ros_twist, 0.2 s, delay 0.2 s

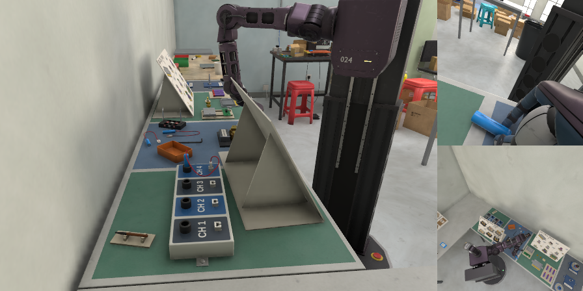R 11 -402 7, -30 -17 -94, -48 87 0, 4, tips 14 26 105, 14 48 106, 6 37 61, -8 34 54, -18 33 49. Base. Camera 1148 206 460, -74 -53 -41, -58 82 0

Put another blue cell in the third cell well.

twist: {linear: {x: 0.026, y: 0.004, z: 0.188}, angular: {x: 0.00, y: 0.00, z: 0.00}}
gripper: {position: 0.000}
thumb: {thumb_x: -0.001, thumb_y: -0.024, thumb_z: 0.012}
index: {index_x: -0.005, index_y: 0.018, index_z: 0.013}
middle: {middle_x: 0.000, middle_y: 0.002, middle_z: -0.009}
ring: {ring_x: 0.000, ring_y: 0.000, ring_z: -0.007}
little: {little_x: -0.001, little_y: 0.000, little_z: -0.005}
cmd_vel: {linear: {x: 0.000, y: 0.000}, angular: {z: 0.00}}
